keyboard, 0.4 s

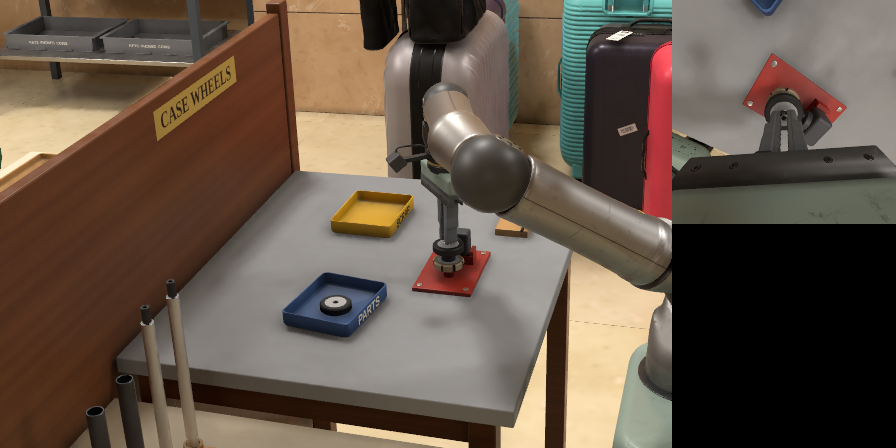R 137 799 1685, 0 100 1, -34 -1 94, 8. Base. Camera 885, -3 42 91, 100 6 0

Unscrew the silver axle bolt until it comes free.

> s1 q46 x8
